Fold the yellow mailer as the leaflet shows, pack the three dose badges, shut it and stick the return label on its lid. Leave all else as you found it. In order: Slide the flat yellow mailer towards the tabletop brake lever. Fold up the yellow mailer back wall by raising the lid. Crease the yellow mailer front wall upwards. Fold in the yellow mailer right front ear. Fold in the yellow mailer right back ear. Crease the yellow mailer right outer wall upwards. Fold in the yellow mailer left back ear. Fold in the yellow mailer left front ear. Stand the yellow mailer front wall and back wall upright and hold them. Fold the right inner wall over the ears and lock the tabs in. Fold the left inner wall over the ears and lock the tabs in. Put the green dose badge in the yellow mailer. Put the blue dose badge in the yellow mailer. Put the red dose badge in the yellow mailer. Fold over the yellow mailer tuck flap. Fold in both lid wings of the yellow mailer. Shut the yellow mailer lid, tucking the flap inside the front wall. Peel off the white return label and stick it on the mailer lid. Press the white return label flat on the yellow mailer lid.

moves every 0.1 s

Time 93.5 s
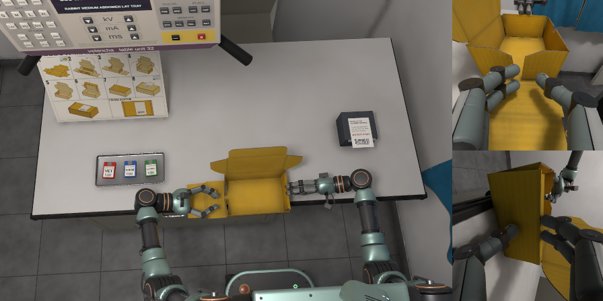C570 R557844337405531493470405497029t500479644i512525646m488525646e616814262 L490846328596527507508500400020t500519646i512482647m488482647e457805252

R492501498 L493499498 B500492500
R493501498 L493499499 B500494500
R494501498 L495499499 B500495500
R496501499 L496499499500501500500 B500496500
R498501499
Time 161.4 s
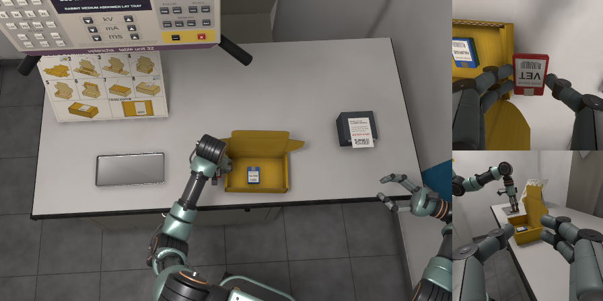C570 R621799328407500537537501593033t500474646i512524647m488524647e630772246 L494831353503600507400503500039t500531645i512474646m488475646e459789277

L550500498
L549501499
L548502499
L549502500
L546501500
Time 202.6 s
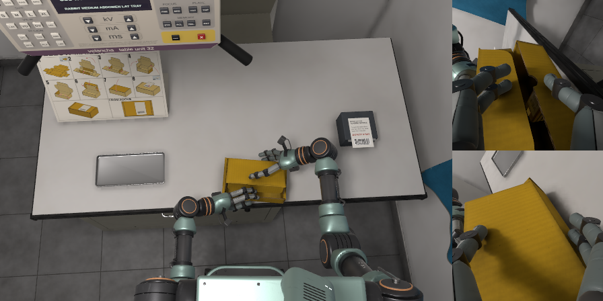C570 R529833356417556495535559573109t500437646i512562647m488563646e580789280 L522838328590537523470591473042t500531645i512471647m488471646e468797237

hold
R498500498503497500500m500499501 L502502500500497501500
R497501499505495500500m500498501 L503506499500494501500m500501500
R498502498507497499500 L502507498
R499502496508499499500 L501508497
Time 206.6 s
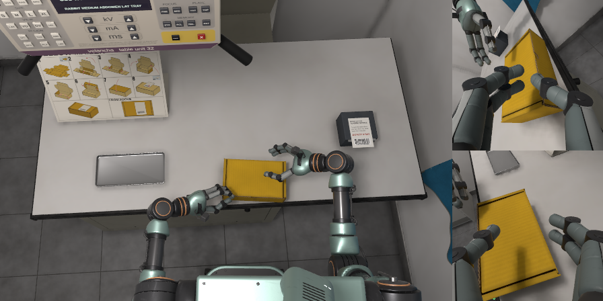C570 R541823356420556521529506595062t500456646i512534647m488535647e587795265 L502829329589537526487577437003t500510644i512489645m488491645e448795234

R533496495517497496500t500510500i500488500m500488500 L499494521488495497500t500495498i500504498m500505498
R532496495517497497500t500512500i500495500m500495500 L499494520488495497500t500506503i500496502m500496502
R533496495517497497500t500512500i500495500m500494500 L499494520488495496500t500499500i500501500m500501500
R533495495517497496500t500512500i500497500m500496500 L498494520488496496500t500504502i500498502m500496502
R532496495516497496500t500502499i500496499m500496499 L498494520488496496500
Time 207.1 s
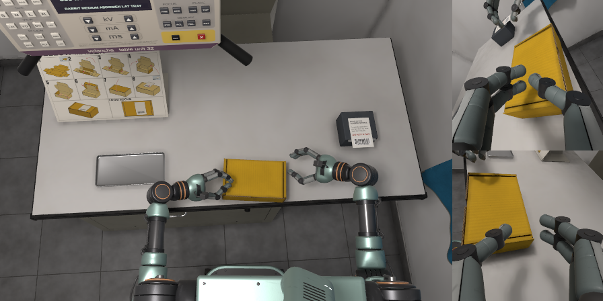C570 R559821354423554534523474594034t500472646i512523647m488523647e604795255 L502826340589537525498560420002t500510644i512490646m488491646e449796246

R532496495516497497500t500502499i500496499m500495499 L498493521488495497500
R533496495517497497500t500502500i500499500m500499500 L499493521488495497500
R532495495517498496500t500505500i500499500m500498500 L499494520488495496500
R532495495517498496500 L498494520488495496500
R533496495517497496500t500502500i500501500m500501500 L498494520488495496500
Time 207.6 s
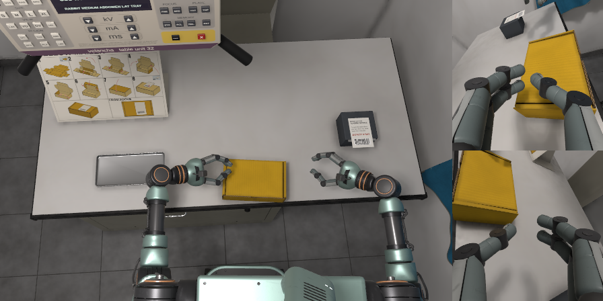C570 R577819352424547546515444582026t500477645i512520646m488520646e622788246 L501823352590537525509540409006t500512645i512489647m488489647e450795258

R533497495517497497500 L498494520488495497500
R532496495517497497500 L498494520488496497500
R532496495517497496500 L498493521488496496500
R532496495517497496500 L498493520488495496500
R532496495517498496500 L498494520488495497500
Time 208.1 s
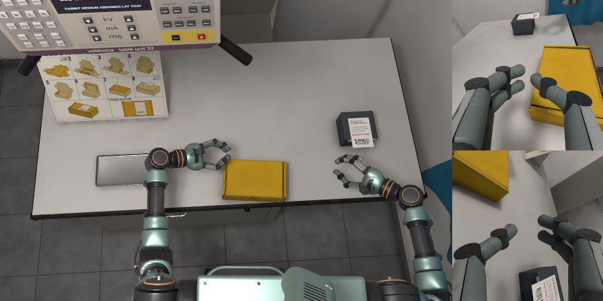C570 R595817350424536554506421561027t500478645i512521646m488521646e636779241 L500820364590536524519516403006t500512645i512489647m488489647e451792271

R532495495517498496500 L498494520488495497500
R529496495516497496500 L498494519489495497500
R517497497510498498500 L499496511493497498500
R505498499
R499498499501500500500
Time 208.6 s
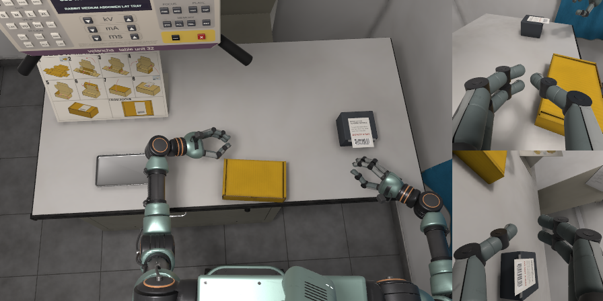C570 R607816349424527559500410543027t500478645i512521646m488521646e642774240 L500818372590536524525500403006t500512645i512489647m488489647e452789279

hold
hold
hold
hold
R499499499 L498499499
R498499498
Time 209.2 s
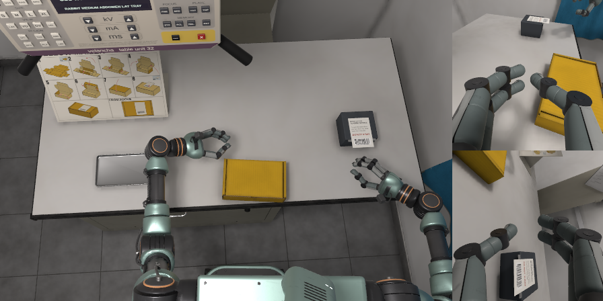C570 R607815349424527559500409542027t500478645i512521646m488521646e642774240 L499818372590536524526500403006t500512645i512489647m488489647e452789279

hold
hold
R500499499
hold
B500496501
R499499499 B500485503
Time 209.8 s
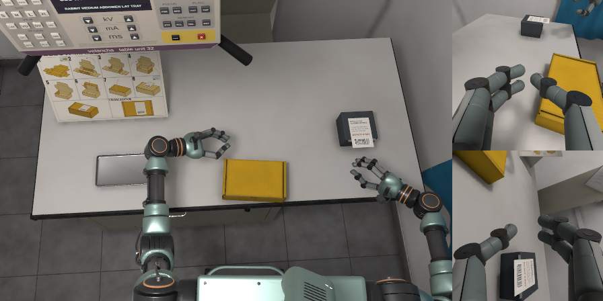C570 R607815349424527559500409542027t500478645i512521646m488521646e642774240 L499818372590536524526500403006t500512645i512489647m488489647e452789279

B501470506
B502456509
B502447511
B502442512
B502445511
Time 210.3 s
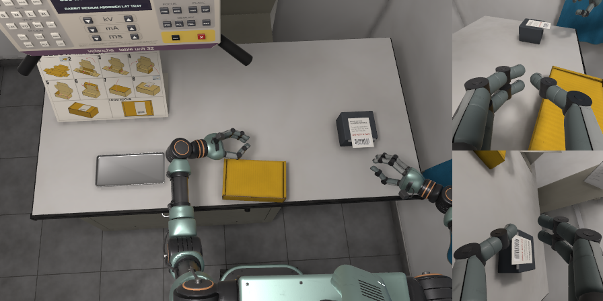C570 R627816353422527556499409542027t500478645i512521646m488521646e665774245 L519818372589536527529500404006t500512645i512489647m488489647e475789277

B502452510
B501461509
B500475506
B500491502
hold
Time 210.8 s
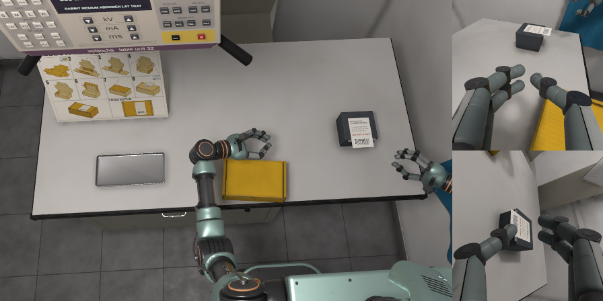C570 R642816356420527554498409542027t500478645i512521646m488521646e683774249 L534818372588536529531500405006t500512645i512489647m488489647e491789276

hold
hold
hold
hold
hold
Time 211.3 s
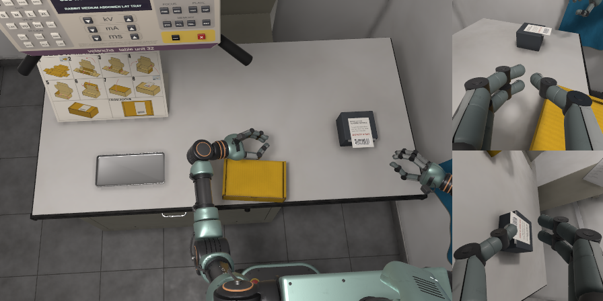C570 R641816356420527554498409542027t500478645i512521646m488521646e682774249 L532818372589536529531500405006t500512645i512489647m488489647e491789276

L499499499
hold
hold
R496511506503500500500
R493523512506500500500
